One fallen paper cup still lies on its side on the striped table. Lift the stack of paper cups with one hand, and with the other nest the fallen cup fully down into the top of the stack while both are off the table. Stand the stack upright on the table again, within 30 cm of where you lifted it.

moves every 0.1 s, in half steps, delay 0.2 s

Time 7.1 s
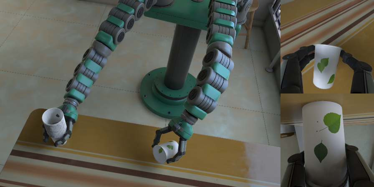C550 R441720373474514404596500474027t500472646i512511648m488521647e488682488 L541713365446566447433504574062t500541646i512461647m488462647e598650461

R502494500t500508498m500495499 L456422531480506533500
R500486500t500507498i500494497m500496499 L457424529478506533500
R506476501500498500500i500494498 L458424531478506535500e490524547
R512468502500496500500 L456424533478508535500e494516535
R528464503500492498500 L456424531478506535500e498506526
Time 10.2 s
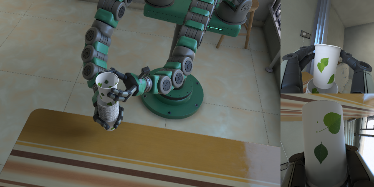C550 R495701381535511407594497535017t500478644i512508645m488515645e487655494 L491659391424453455452492588061t500540646i512461647m488462647e572673477

L500542500
L500534500
L500524500
L500518500m500501500
Lt500499500i500501500
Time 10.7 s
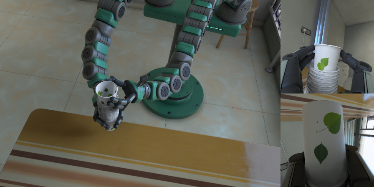C550 R495701381535511407594497535017t500478644i512508645m488515645e487655494 L491669391424454454452491587061t500540646i512461647m488462647e572681477

Lt500501500i500499500m500499500
L500502500t500502500i500498500m500498500
Lt500502500i500497500m500497500
Lt500503500i500497500m500497500
Lt500506500i500494500m500493500
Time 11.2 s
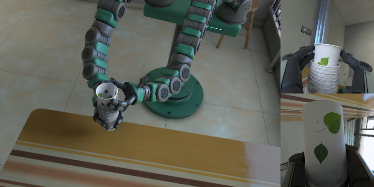C550 R495701381535511407594497535017t500478644i512508645m488515645e487655494 L491670391424454454452491587065t500542646i512459647m488460647e572682477

Lt500507500i500493500m500492500
Lt500505500
hold
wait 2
L500486502501500496500
L500470502504500490500
